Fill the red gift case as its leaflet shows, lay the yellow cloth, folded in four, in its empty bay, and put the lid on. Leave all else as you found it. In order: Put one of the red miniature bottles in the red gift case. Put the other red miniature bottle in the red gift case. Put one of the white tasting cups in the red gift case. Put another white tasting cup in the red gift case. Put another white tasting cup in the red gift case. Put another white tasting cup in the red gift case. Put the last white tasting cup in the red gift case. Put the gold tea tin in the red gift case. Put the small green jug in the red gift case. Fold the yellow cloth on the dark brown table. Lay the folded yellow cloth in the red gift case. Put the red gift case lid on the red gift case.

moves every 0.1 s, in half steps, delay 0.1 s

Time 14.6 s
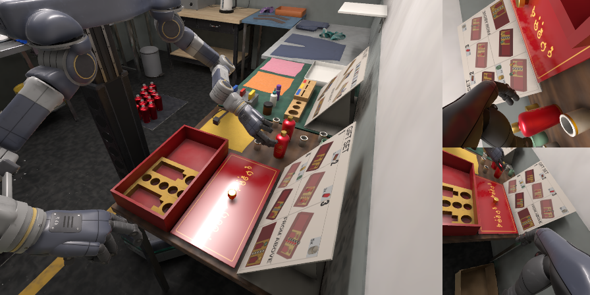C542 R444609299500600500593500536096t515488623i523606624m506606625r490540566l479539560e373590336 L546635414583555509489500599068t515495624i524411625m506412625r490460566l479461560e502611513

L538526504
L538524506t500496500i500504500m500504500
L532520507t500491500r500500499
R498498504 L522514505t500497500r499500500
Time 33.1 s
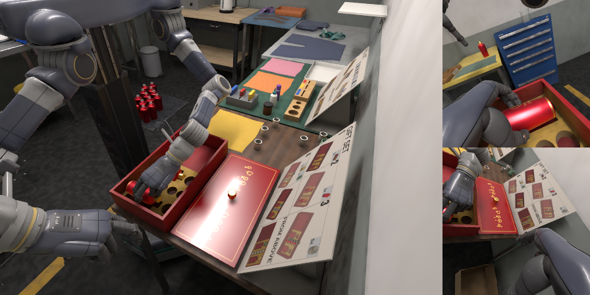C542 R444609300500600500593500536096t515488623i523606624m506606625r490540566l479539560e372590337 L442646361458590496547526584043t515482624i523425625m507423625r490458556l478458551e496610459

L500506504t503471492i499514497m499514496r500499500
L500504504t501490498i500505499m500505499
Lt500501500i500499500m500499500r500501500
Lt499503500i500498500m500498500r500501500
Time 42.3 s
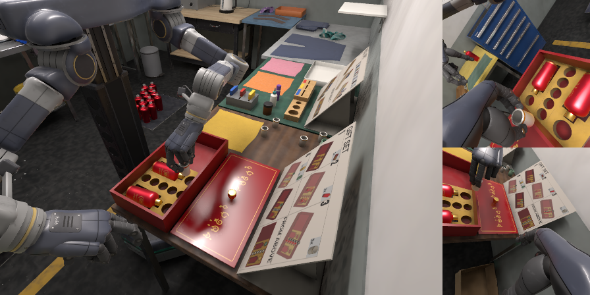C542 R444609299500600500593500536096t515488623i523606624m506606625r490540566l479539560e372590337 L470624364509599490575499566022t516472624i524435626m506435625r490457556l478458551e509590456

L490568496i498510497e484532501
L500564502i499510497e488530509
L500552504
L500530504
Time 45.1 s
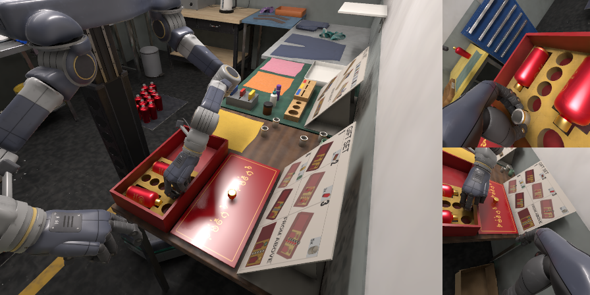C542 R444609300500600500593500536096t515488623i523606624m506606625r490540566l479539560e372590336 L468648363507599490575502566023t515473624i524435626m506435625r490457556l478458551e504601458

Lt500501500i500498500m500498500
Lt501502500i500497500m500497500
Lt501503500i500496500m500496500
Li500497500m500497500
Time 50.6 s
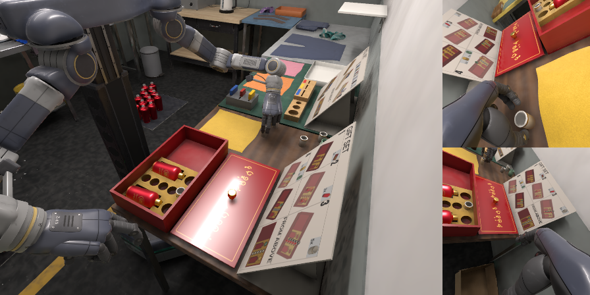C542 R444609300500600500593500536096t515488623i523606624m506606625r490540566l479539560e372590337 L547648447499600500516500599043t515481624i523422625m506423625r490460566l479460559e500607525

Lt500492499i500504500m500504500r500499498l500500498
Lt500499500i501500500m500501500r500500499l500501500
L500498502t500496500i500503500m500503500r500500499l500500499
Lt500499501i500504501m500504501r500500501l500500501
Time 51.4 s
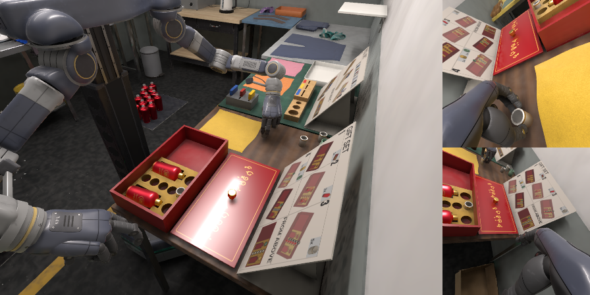C542 R444609300500600500593500536096t515488623i523606624m506606625r490540566l479539560e372590337 L547650447500600500515500599028t515473624i524430625m506431626r490460566l479461559e500608524

Lt500501500i500505500m500500499
Lt500496499i500502500m500502499
Lt501489497i499504499m500505498r500500498l500500498
Lt501484496i499505498m500507498r500500497l501500497
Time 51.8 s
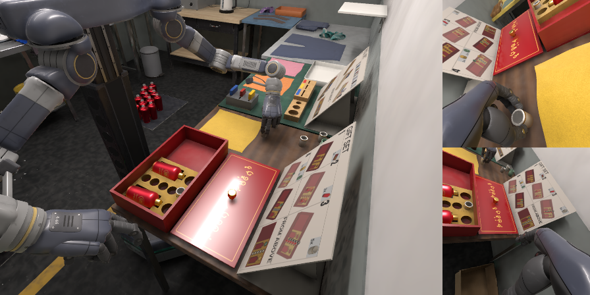C542 R444609300500600500593500536096t515488623i523606624m506606625r490540566l479539560e372590337 L547650447500600500516500599024t515473625i524434626m506433625r490460566l478461559e500608524

Lt501488497i499504498m500506498r500500497
Lt501488497i499506498r500500497l501499497
Lm500507498r500500497
Lr500500497l500500498
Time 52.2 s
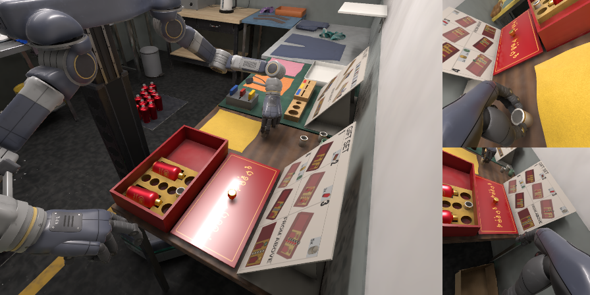C542 R444609300500600500593500536096t515488623i523606624m506606625r490540566l479539560e372590337 L547650447500600500515500599022t515471624i524434625m506434625r490460562l479460555e500608524

Lt501487497r500500497l500500498
L496484500l500500498
L492454496r500499497l500499498e512482507
L481434485t501486496l500499498e518476507
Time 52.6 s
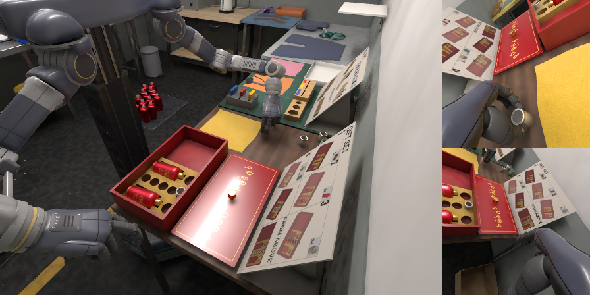C542 R444609300500600500593500536096t515488623i523606624m506606625r490540566l479539560e372590337 L547648447499600500516500599022t515471624i524434625m506434626r490460559l479460553e500607524

L465428469e518478501
L444434452i499507499r499499499l500499499e516486491
L431450439t501486496i499507498m500508497e515494483
L423466433r499498499e517498475
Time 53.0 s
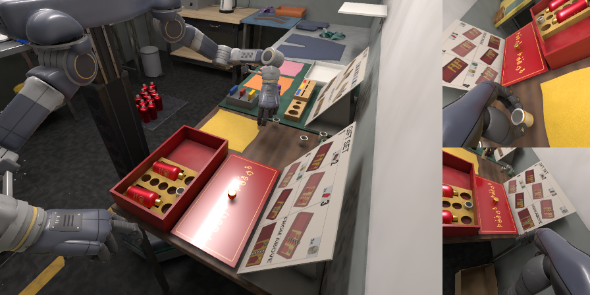C542 R444609300500600500593500536096t515488623i523606624m506606625r490540566l479539560e372590337 L539634440500600500515500599022t515471624i524434625m506434626r490459557l478459551e503603525

L421472431t501485496e519498469
L419474429e520496461
L419478429t501484495i499508498e522496453
L417484430e524496447
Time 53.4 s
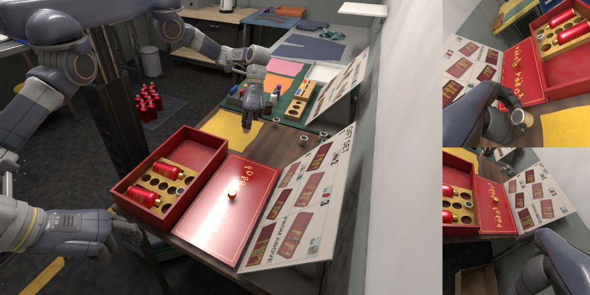C542 R444609300500600500593500536096t515488623i523606624m506606625r490540566l479539560e372590337 L522627424500600500516500599022t515471624i524434625m506434625r490457556l478458551e508602518

L417488430e523496439
L419490427e521496431
L419496427e517494425
L417502430e513494421
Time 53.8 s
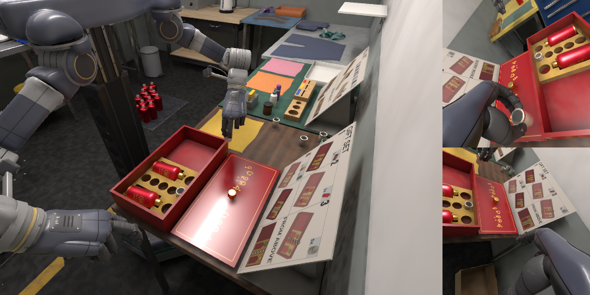C542 R444609300500600500593500536096t515488623i523606624m506606625r490540566l479539560e372590337 L505624407500600500516500599022t515471624i524434625m506434625r490457556l478458551e513601505

L417504430
L419508429
L419512429
L419518431
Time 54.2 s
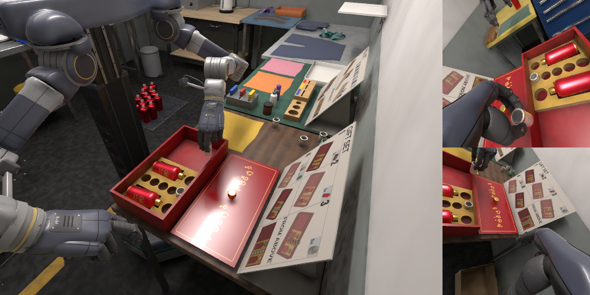C542 R444609300500600500593500536096t515488623i523606624m506606625r490540566l479539560e372590337 L487626391500600501516499599022t515471624i524434625m506434625r490457556l478458551e514600486

L419522431e478496415
L421526433e474494417
L425530435e467498423
L442538450
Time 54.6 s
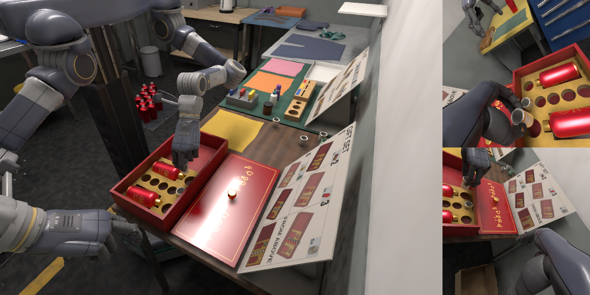C542 R444610300500600500593500536096t515488623i523606624m506606625r490540566l479539560e372590337 L467632373500600501516499599022t515471624i524434625m506434625r490457556l478458551e508599463

L467548473
L488542491
L496520498
hold
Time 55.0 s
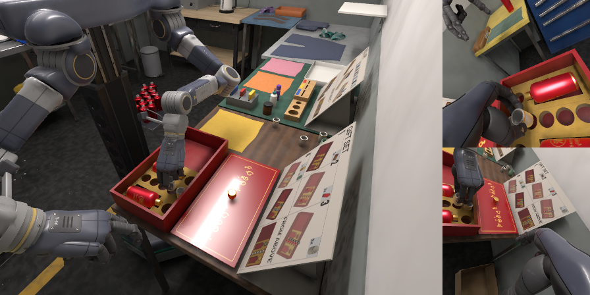C542 R444609299500600500593500536096t515488623i523606624m506606625r490540566l479539560e372590337 L460640367500600501515500599022t515471624i524434625m506434625r490457556l478458551e504602459

hold
hold
hold
L502498504
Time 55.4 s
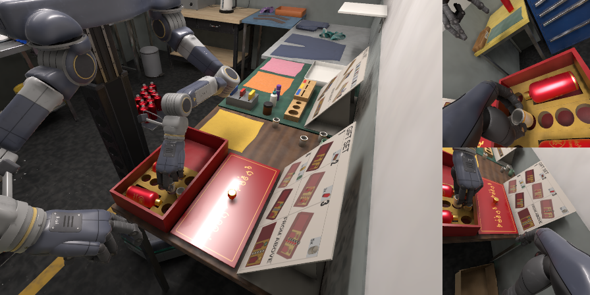C542 R444609300500600500593500536096t515488623i523606624m506606625r490540566l479539560e372590337 L460641367499600500516500599022t515471624i524434625m506434625r490457556l478458551e504602459

L502496504t502484495m500509497
L502496504
hold
hold
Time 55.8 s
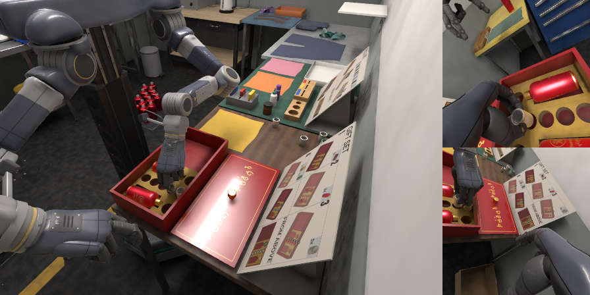C542 R444609300500600500593500536096t515488623i523606624m506606625r490540566l479539560e372590337 L461640367499600500515500599022t515471624i524434625m506434626r490457556l478458551e504602460

hold
L498500504498500498500
L496504504496498494500
L494508504
L494510504
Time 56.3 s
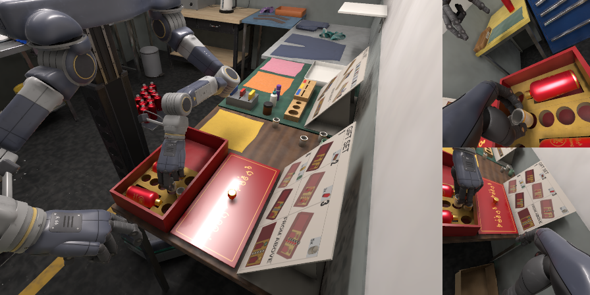C542 R444609300500600500593500536096t515488623i523606624m506606625r490540566l479539560e372590337 L461641367502600499515501599022t515471624i524434625m506434626r490457556l478458551e504603460

L498510502
L500510502500500498500
L500510504
L500510504
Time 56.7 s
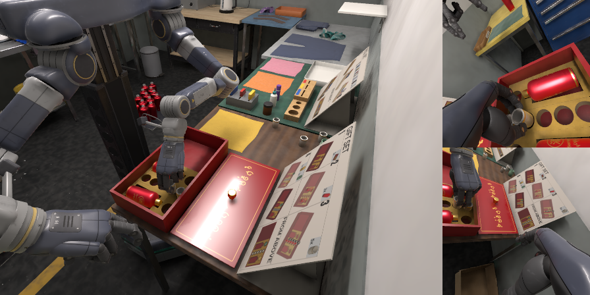C542 R444609300500600500593500536096t515488623i523606624m506606625r490540566l479539560e372590337 L460643367503600498515501599022t515471624i524434625m506434626r490457556l478458551e503604460

L500510502
L500510502
L498510502
L500510504
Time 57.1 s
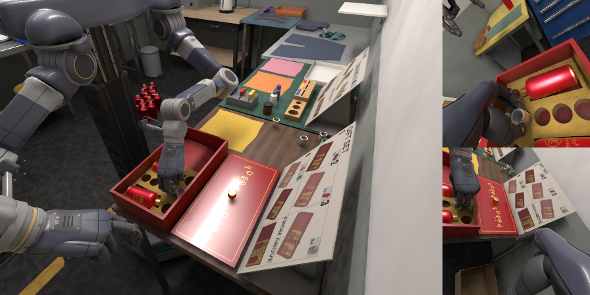C542 R444609300500600500593500536096t515488623i523606624m506606625r490540566l479539560e372590337 L460646367503600498515501599022t515471624i524434625m506434626r490457556l478458551e503605461

L500506504t501492498i499504499m500504499
L500502502t500501500i500501500m500501500
Lt500501500i500498500m500499500
L498498502t500502500i500497500m500497500
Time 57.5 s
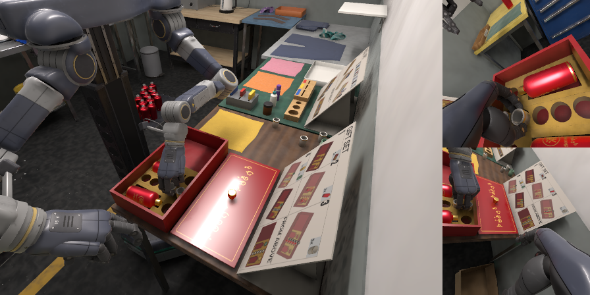C542 R444609300500600500593500536096t515488623i523606624m506606625r490540566l479539560e372590337 L460648367503600499515501599023t515472624i524434625m506434626r490457556l478458551e502606462

Lt500503500i500496500m500496500
Li500496500m500496500
Lt500503500i500499500m500498500r500501502l500501501
Lr500502504l500501504
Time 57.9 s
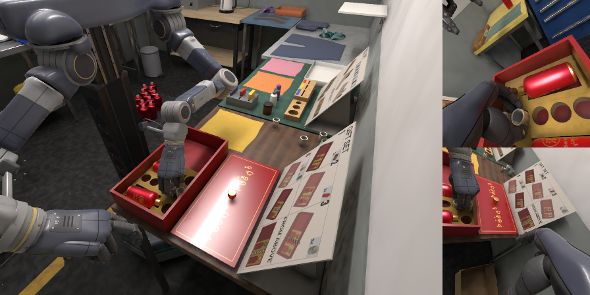C542 R444609300500600500593500536096t515488623i523606624m506606625r490540566l479539560e372590337 L460647367503600498515501599031t515475624i524429625m506429626r490457556l478458551e502606461

Lr500501503l500501503
Lr500501506l501501505
hold
Li500499500r500501505l500500503
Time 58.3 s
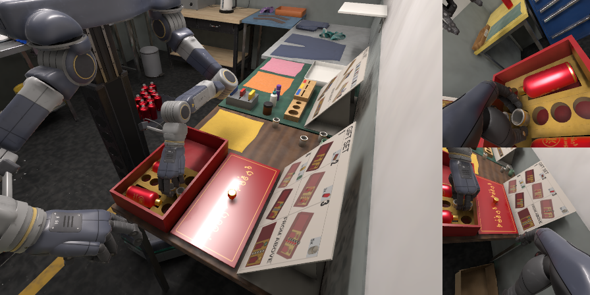C542 R444609300500600500593500536096t515488623i523606624m506606625r490540566l479539560e372590337 L460647367503600498515501599032t515477624i524430625m506429626r490459562l478460556e502606461

Lm500501499r500500502l500500502
L502484504r500500502e510488498
L506456508
L519440521t500507500i500493500m500493500
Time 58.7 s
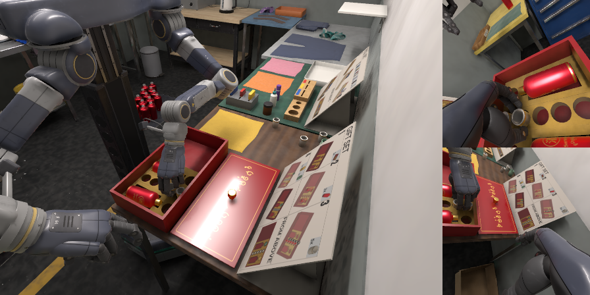C542 R444610300500600500593500536096t515488623i523606624m506606625r490540566l479539560e372590337 L461645367503600498515501599032t515477624i524429625m506430625r490460566l478460559e504604461

L540438540500502500500l501501501
L561452557500504500500
L573476569500504502500m500498500e533496577
L575492573502504502500e528500587
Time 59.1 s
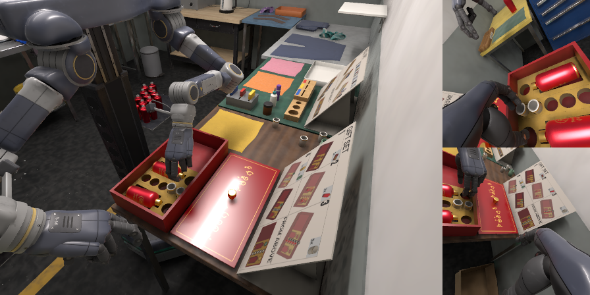C542 R444609299500600500593500536096t515488623i523606624m506606625r490540566l479539560e372590337 L469634375503600498516501599045t515483624i524423625m506423625r490460566l479461559e509602469

L575498573502504500500e518502589
L575500573502504500500
L577498573502504500500
L577498573500504500500
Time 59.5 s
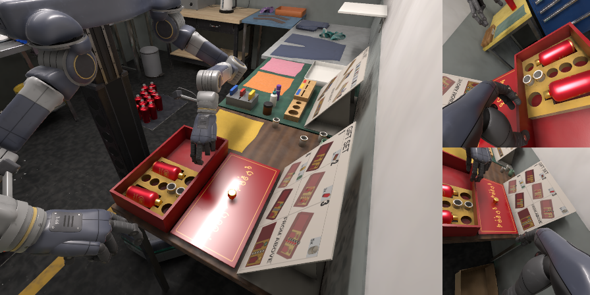C542 R444609300500600500593500536096t515488623i523606624m506606625r490540566l479539560e372590337 L486633391502600498519501598046t515484624i524422625m506422625r490460566l479461560e513603489

L575498573500504502500
L575498573502504502500e493492572
L577498573502504500500e493488566
L577498573502504500500e489492561
